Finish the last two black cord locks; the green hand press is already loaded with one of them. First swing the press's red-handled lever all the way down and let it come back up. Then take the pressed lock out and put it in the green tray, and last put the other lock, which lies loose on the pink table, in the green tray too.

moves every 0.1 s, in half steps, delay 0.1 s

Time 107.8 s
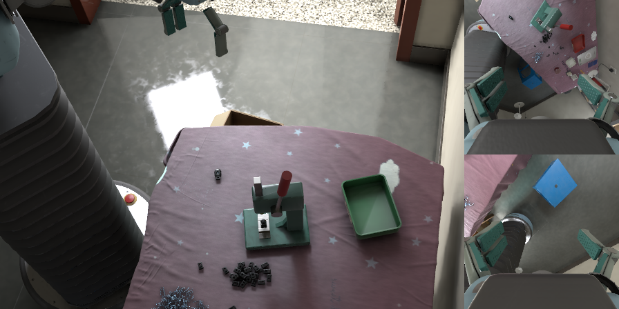C559 R316774297500600500417500445120e300736351 L454730446500594466571476433120e431691519

hold
L498500496498500502500
L491502481491498507500
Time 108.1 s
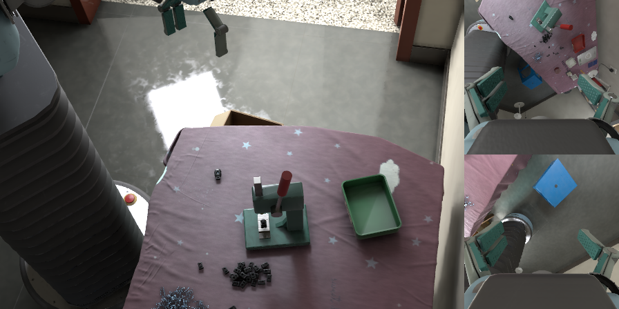C559 R316774297500600500417500445120e300736351 L453730446499594466571476434120e431691519

L479502456478492520500
L465498429465486536500
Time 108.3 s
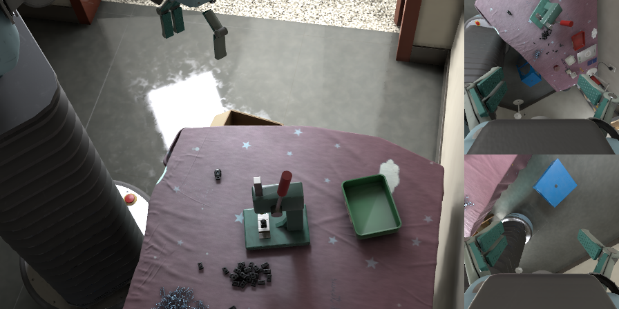C559 R316774297500600500417500445120e300736351 L451730442494591460574477437120e432693519

L455486406452478553500
L450468388440470572500
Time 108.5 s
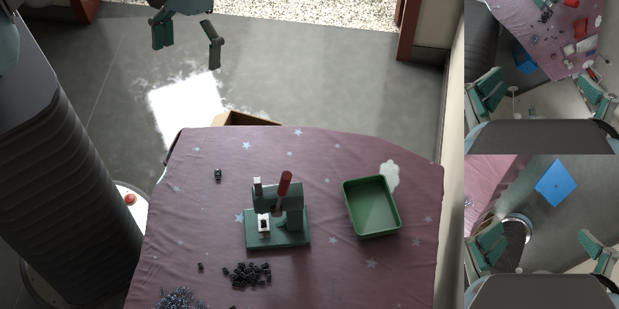C559 R316774297500600500417500445120e300736351 L447729433483582445582481446120e434696518

L457444378435462593500
L479418380431454615500
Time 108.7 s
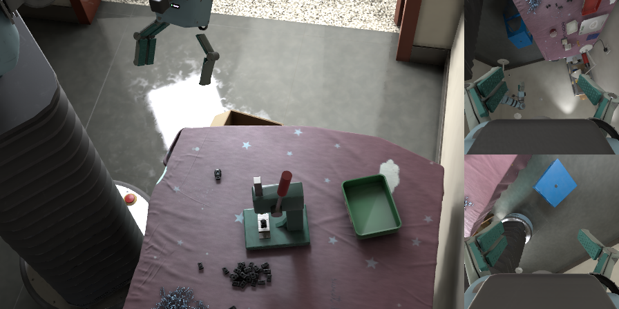C559 R316774297500600500417500445120e300736351 L441724420469560427592499460120e437703517

L520400393434444637500
L572404417438440658500
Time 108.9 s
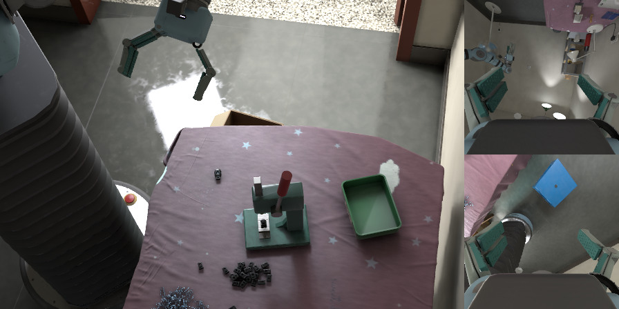C559 R316775296500600500417500445120e300736351 L442714409464525410590536474120e439714515

L627436443445438678500
L675500469454438693500
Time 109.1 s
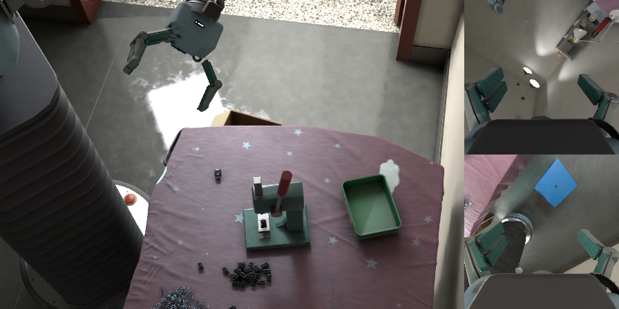C559 R316775296500600500417500445120e300736351 L454706403481489403557580479120e440725513

L693584492463440704500
L680676507470442714500
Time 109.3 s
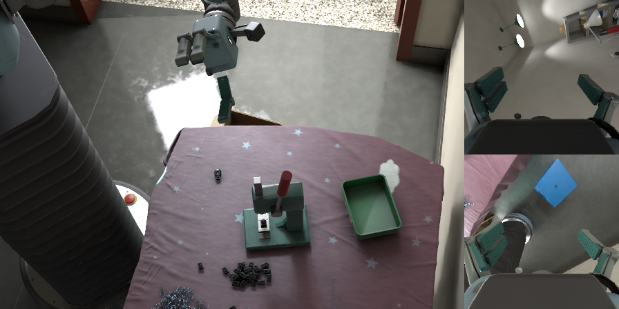C559 R316774297500600500417500445120e300736351 L473712402515474405495596473120e438738510

L627760516480446715500
L547806518491452706500
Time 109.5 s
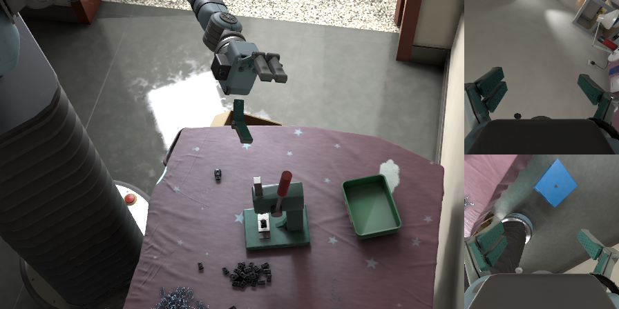C559 R316774297500600500417500445120e300736351 L488737403546491412436565460120e434751507

L471806518507458681500
L424752522530470631500
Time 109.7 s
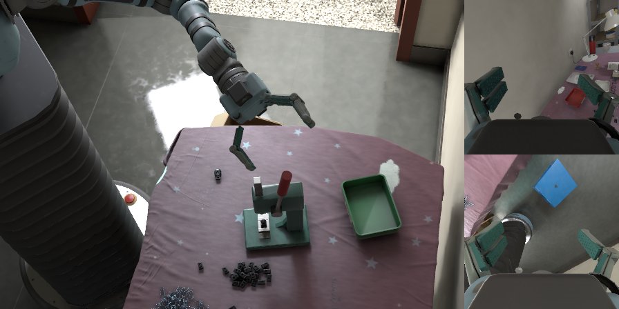C559 R316774297500600500417500445120e300736351 L487770405553525419415512448120e427762504

L426662531553490566500
L455590541569510515500
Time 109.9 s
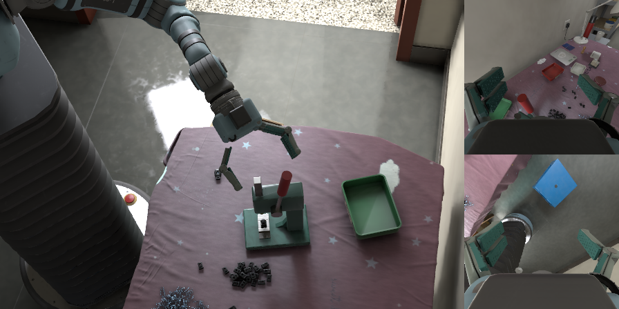C559 R316775296500600500417500445120e300736351 L479789408546551428417498445120e424766502

L493534546572522481500
L515504547567526469500
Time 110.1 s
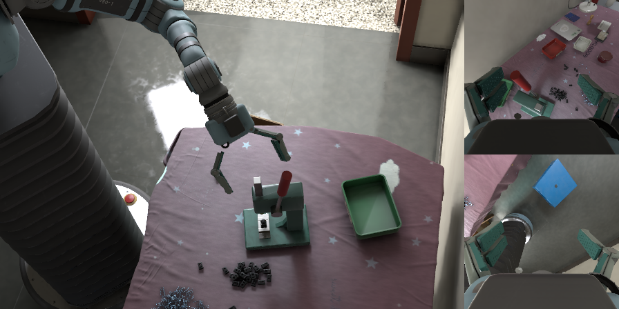C559 R316775296500600500417500445120e300736351 L477793412545565439413515453120e425766501

L523492546559524468500
L519488536544516475500
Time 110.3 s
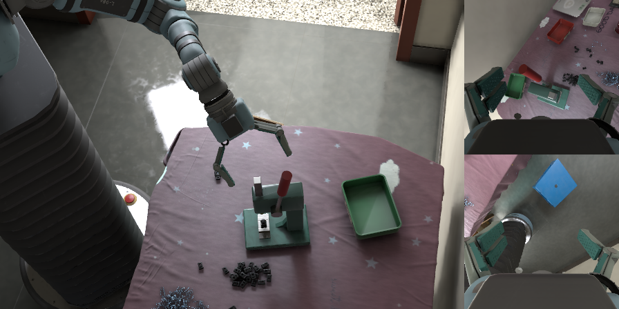C559 R316775297500600500417500445120e300736351 L479793417547572449412534466120e426765499

L514488523529510484500
L509490513
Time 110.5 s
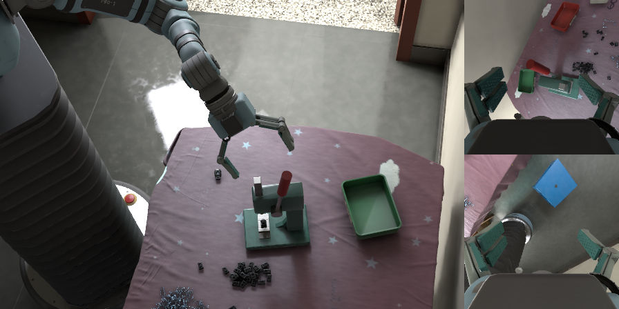C559 R316774297500600500417500445120e300736351 L480792420550574455413542473120e427765498

L504494504506502496500
L502498502
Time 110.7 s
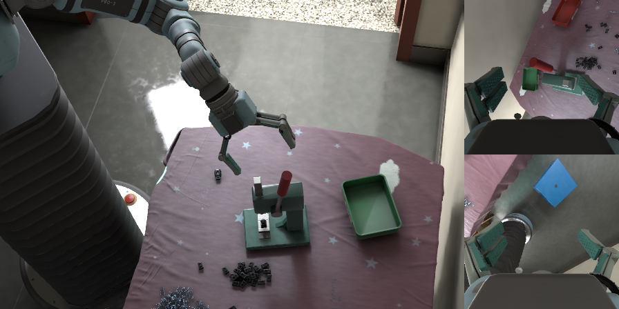C559 R316775296500600500417500445120e300736351 L481792420550575456414544475120e427765498

hold
hold
hold
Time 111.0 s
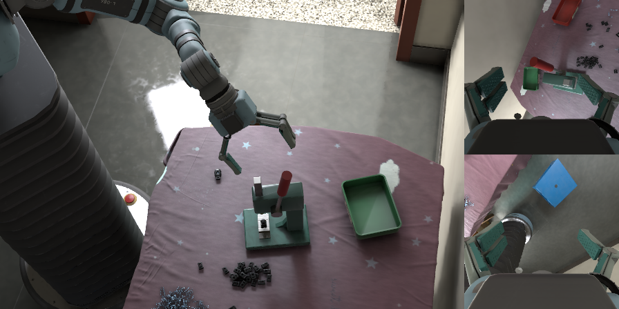C559 R316775297500600500417500445120e300736351 L481792420551575457414544475120e427765498

L502502496500500500491
L504506494500500500470
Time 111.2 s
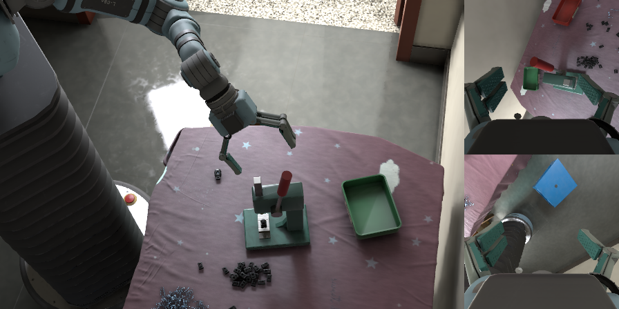C559 R316774297500600500417500445120e300736351 L481792420551575457414544475120e427765497

L509512491
L513518487498500500461
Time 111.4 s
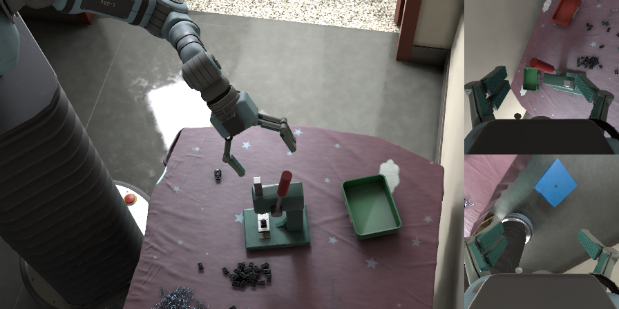C559 R316774297500600500417500445120e300736351 L482793419550575457414544475095e427766496

L517526483
L520530479500500498495
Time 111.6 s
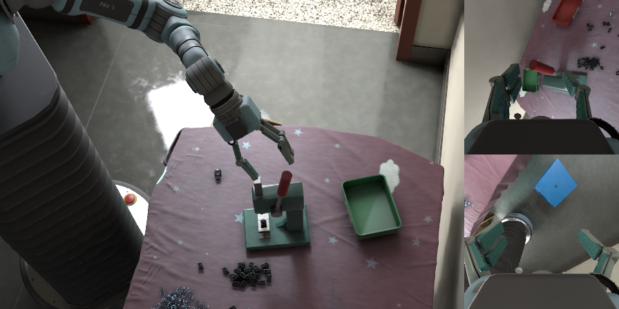C559 R316774297500600500417500445120e300736351 L484795417550574456414544475073e426768493

L518534477
L510534477
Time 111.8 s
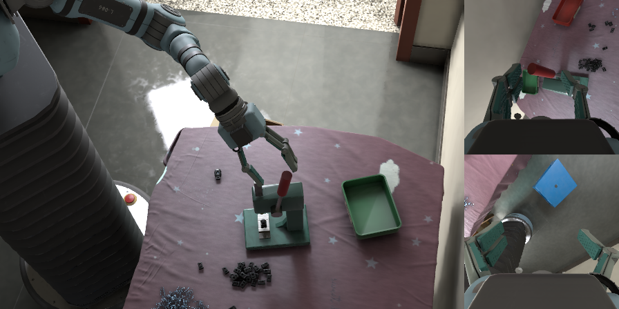C559 R316774297500600500417500445120e300736351 L486799415551574456414544475070e425770489

L487528481502502496500
L463518485505504492500
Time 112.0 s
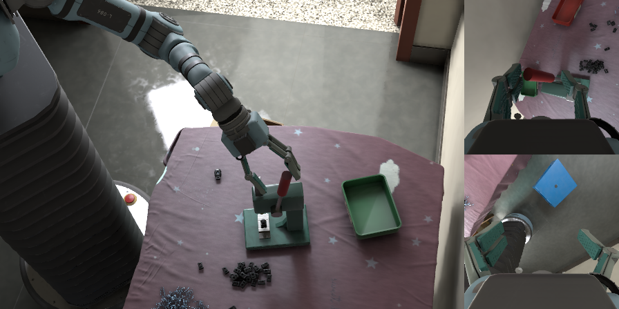C559 R316775296500600500417500445120e300736351 L486802413551574457414545476071e423772486

L434516491509508489500
L414516492511512487500
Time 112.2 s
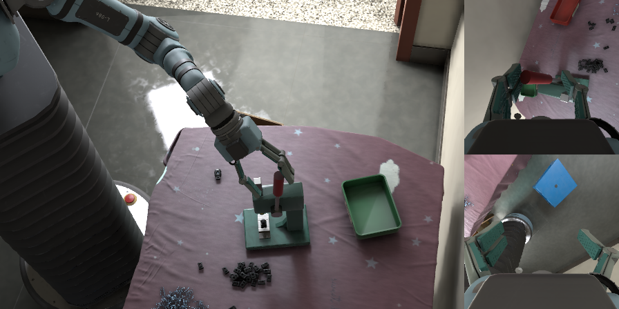C559 R316774297500600500417500445120e300736351 L479803412553573457415549479071e418776486

L404522491511512485500
L402530491513512485500
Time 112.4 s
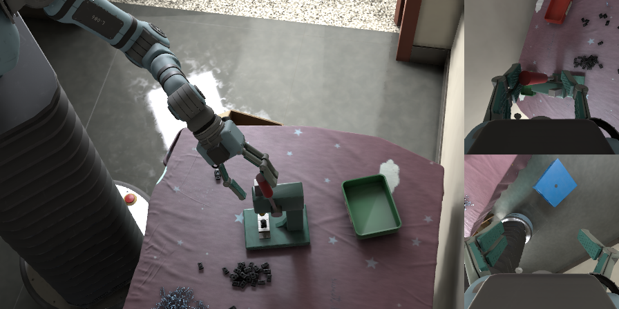C559 R316774297500600500417500445120e300736351 L470805411556572458418555485071e411781486

L406540493513512485500
L412548495513512487500
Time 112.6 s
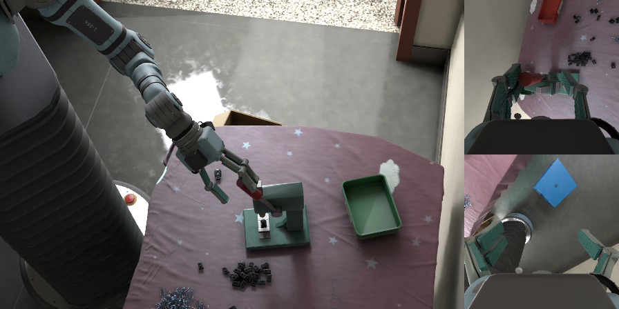C559 R316774297500600500417500445120e300736351 L460809410558570459421560491070e400786485

L418560496513512487500
L426568496515510487500
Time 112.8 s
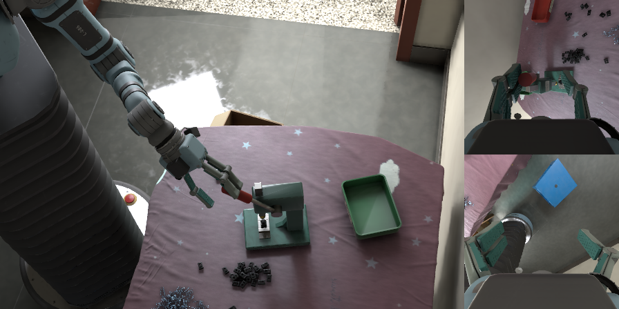C559 R316775296500600500417500445120e300736351 L452815410560569460424564497070e388789484

L438578497515510485500
L450584498513510487500
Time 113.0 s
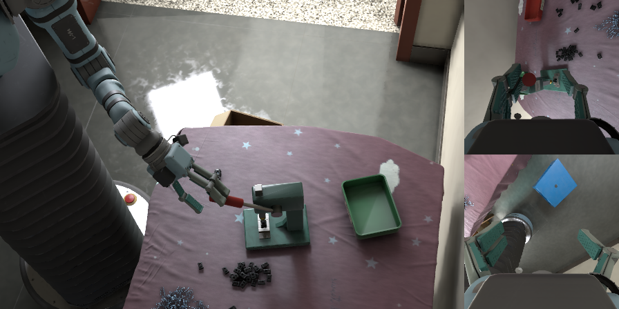C559 R316774297500600500417500445120e300736351 L445823410563568462428569503070e377791482

L466580497511508489500
L480570499511506491500
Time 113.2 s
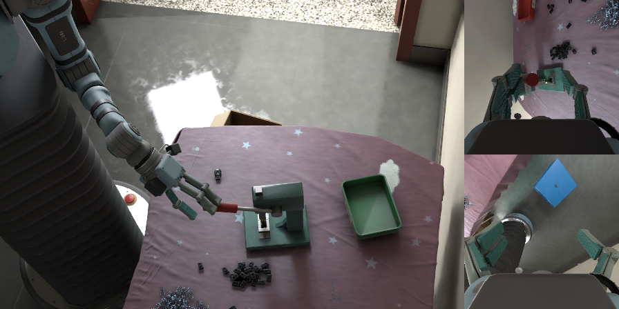C559 R316775296500600500417500445120e300736351 L441831409565566462431572508070e371791481

L492558499508506495500
L498546500506504496500
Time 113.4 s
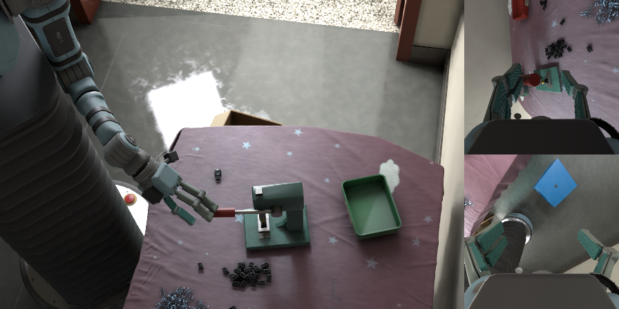C559 R316774297500600500417500445120e300736351 L440837409566565463434574512070e369790480

L502532500504502498500
L502522500
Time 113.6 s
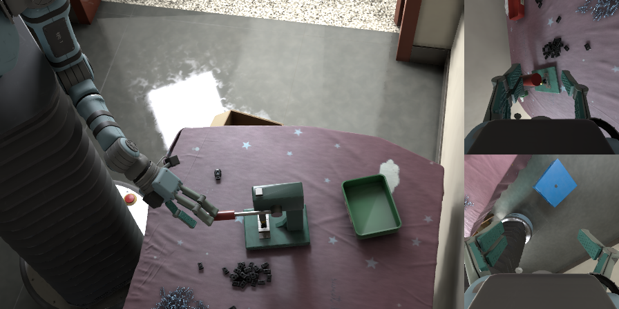C559 R316774297500600500417500445120e300736351 L440841409567565464435575513071e370790479

L502514500
L502512500502500504500
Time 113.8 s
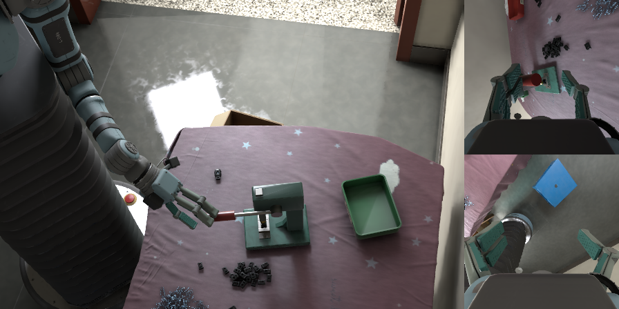C559 R315774297500600500417500445120e300736351 L440841409568564464436576513072e370790479

hold
hold
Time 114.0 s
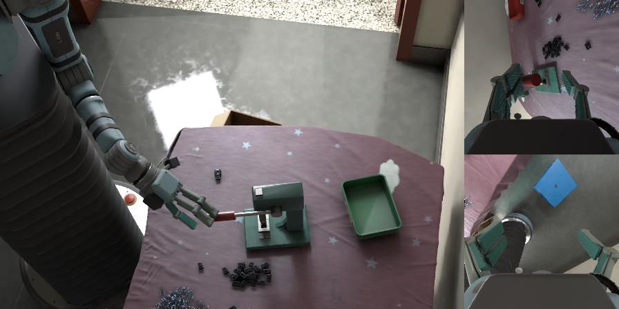C559 R315774297500600500417500445120e300736351 L440841409568564464436576514072e370790479

L500498500500500506500
L502482502497498508500
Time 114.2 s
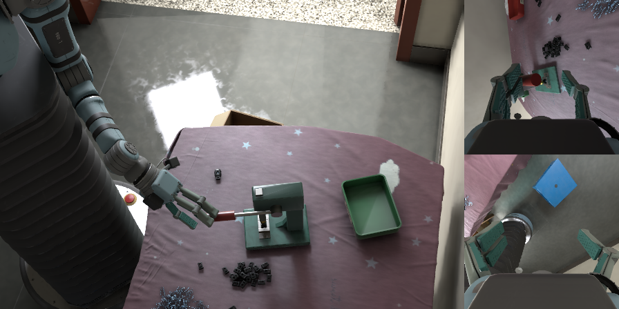C559 R316774297500600500417500445120e300736351 L440841409568564464436575514071e369790479

L506454502493496512500
L512430503489494513500
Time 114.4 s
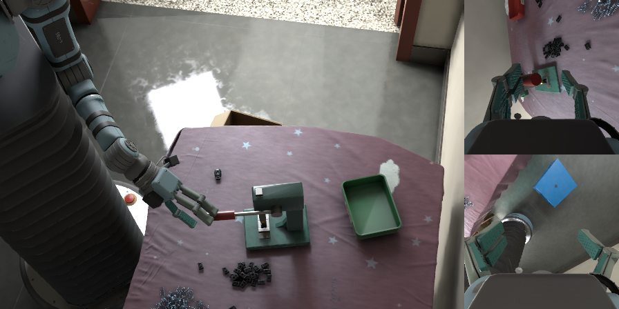C559 R316775296500600500417500445120e300736351 L440837409566566464433574512070e370791480

L524416502487492515500
L536414503487490515500
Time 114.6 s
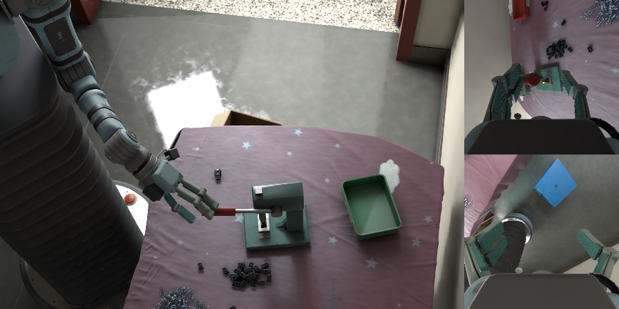C559 R316775296500600500417500445120e300736351 L442828410564567462429570506070e372791482

L550418502485490515500
L564424503485490515500
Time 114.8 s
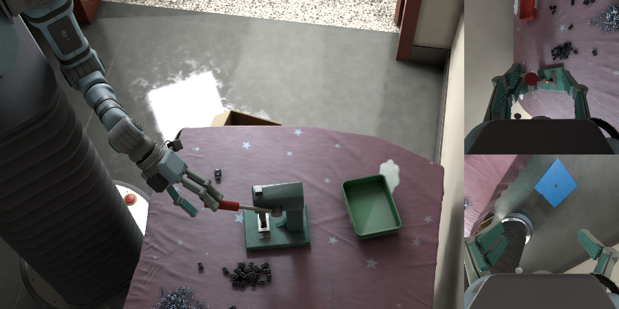C559 R316774297500600500417500445120e300736351 L447820410561569461425567500070e380790483

L574434504487490515500
L580444504487490513500
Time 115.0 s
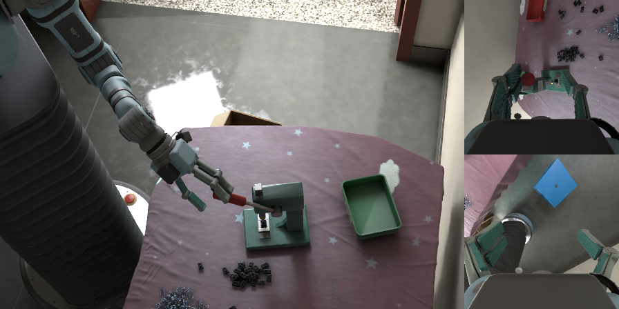C559 R316775297500600500417500445120e300736351 L454813410559570460422562495070e392788484

L588452505487490513500
L588462507489490513500
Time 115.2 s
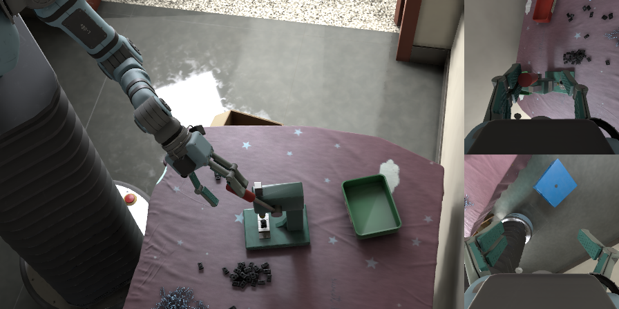C559 R316775296500600500417500445120e300736351 L463808410556571458419557489070e404784485

L586474506489488513500
L582482506489488513500
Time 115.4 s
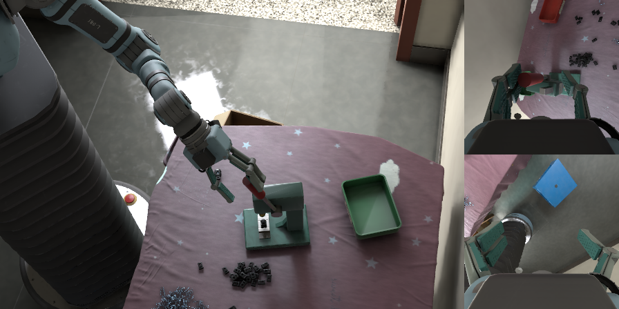C559 R316774297500600500417500445120e300736351 L472805411554573458416552484070e413779486

L572488505489490511500
L558492508491492507500
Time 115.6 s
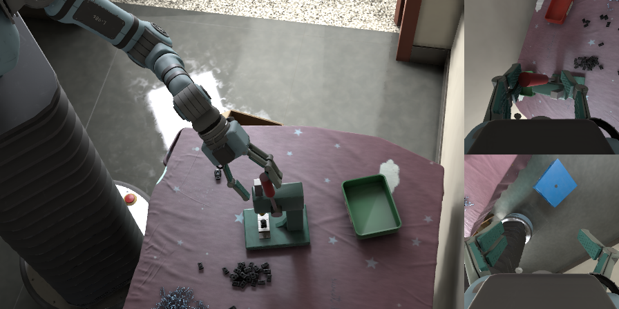C559 R316774296500600500417500445120e300736351 L481804411552574457415547479070e419775486

L537486513494494504500
L517476519496496504492
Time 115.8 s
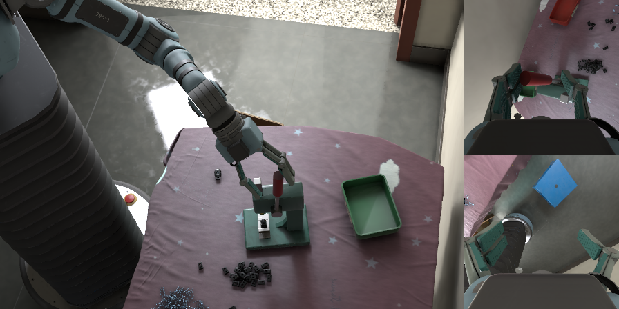C559 R316775296500600500417500445120e300736351 L485803413551574457414545475070e422773486

L493470534496500504500
L474474546494502504480
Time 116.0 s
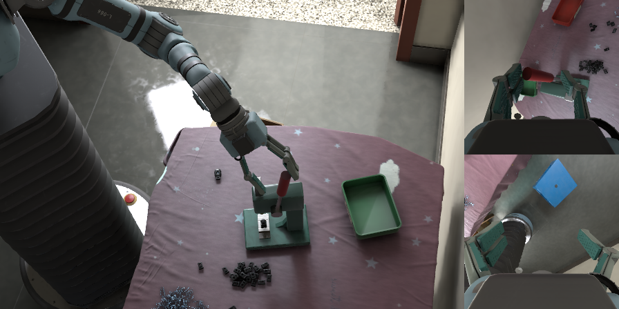C559 R316775296500600500417500445120e300736351 L485800416550574456414543474062e424770491

L460500553489504507500
L454530555483508513483
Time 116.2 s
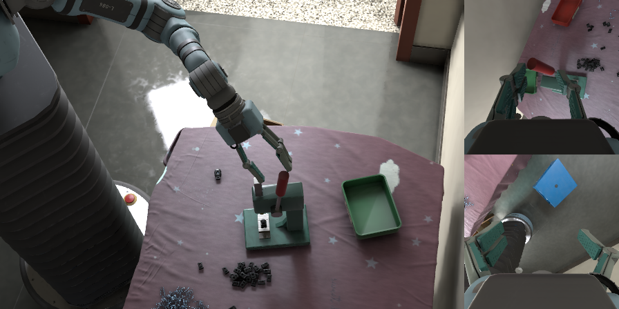C559 R316775296500600500417500445120e300736351 L481799421549574453413541474049e426765501

L454558553477512518500
L456574549474512522486
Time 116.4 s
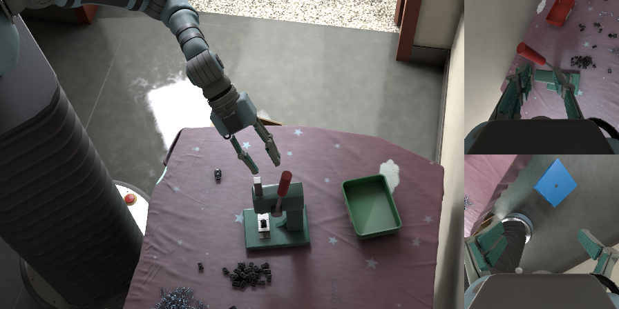C559 R316774297500600500417500445120e300736351 L477804427542572445409534474038e425759512

L458578547474512522500
L463570543474510520494
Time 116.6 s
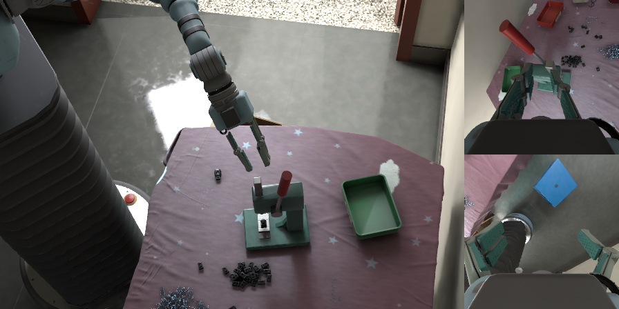C559 R316774297500600500417500445120e300736351 L472812431534570437406524475027e423756518

L471552536481508515500
L482534525489504509500
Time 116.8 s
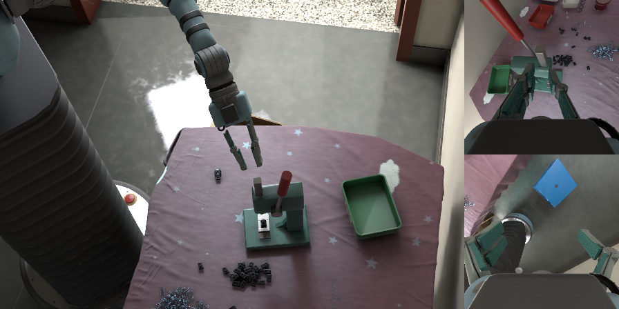C559 R316775297500600500417500445120e300736351 L469818435529566431404517476024e421756521

L491516511496502506500
hold
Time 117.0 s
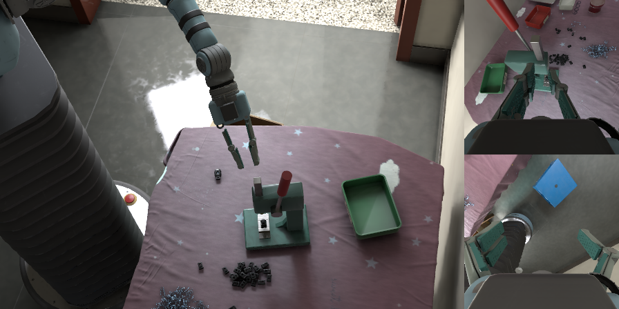C559 R316774297500600500417500445120e300736351 L468820437527565429404514477024e420757521

hold
hold
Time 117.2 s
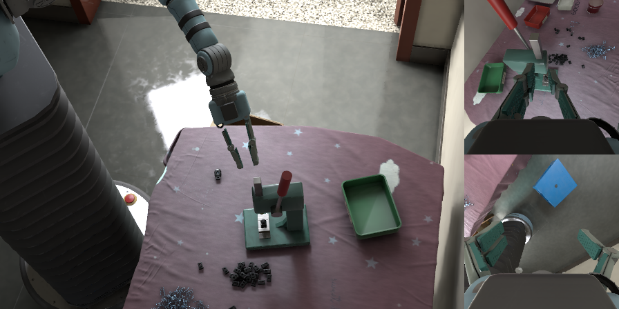C559 R316775296500600500417500445120e300736351 L468820437527565429404514477024e420757521

L500500500
R500506500e500508500 L500506500e500508500
R500520500e500520500 L500520500e500520500
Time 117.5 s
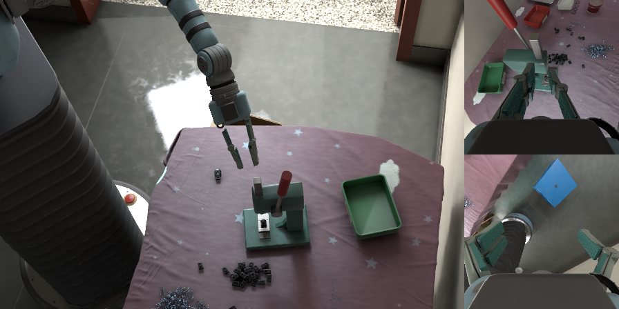C559 R316775296500600500417500445120e300736351 L468821437526565429404514477024e420757521

R500536502e500536500 L500536500e500536500
R500546500e498546500 L500548500e498548500
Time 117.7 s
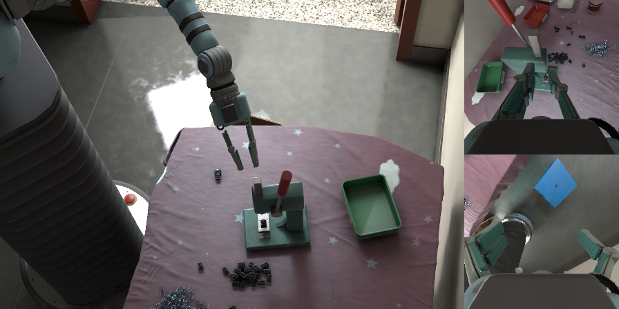C559 R316779297500600500417500445120e300740351 L468824437526565429404514477024e420761521

R500554500e498552502 L500556500e494556498
R498550500e498548500 L500550500e496550498
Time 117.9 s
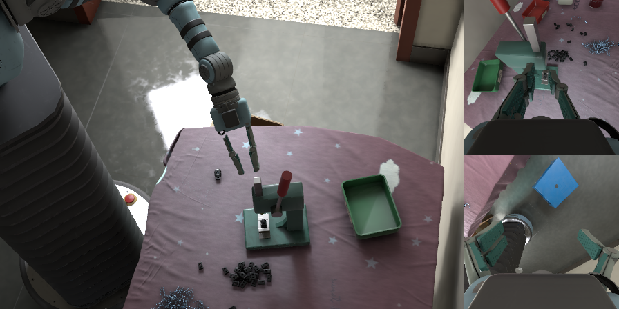C559 R316785297500600500417500445120e300745352 L468830437526565429404514477024e419767521

R498544500e500544500 L502542500e500544500
R500540500e500542500 L500540502e502540502
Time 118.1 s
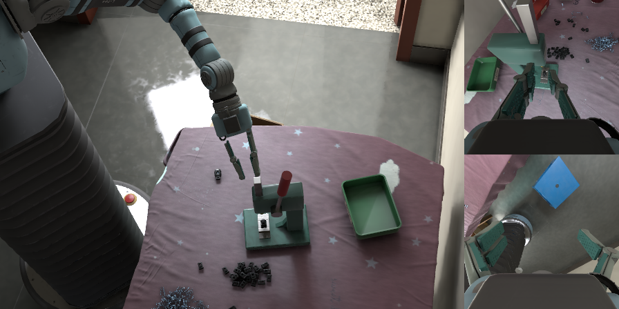C559 R316789296500600500417500445120e300750352 L468835437526565429404514477024e419772520

R500540500e500544500 L500542502e502542502
R500542500e500544500 L500542500e502542502
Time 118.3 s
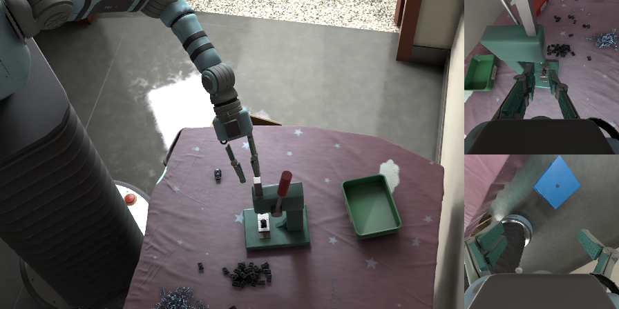C559 R316794297500600500417500445120e300755351 L468840437526565429404514477024e419776521

R500544500e500544500 L500544500e500544500
R500544500e500544500 L500542500e500544500
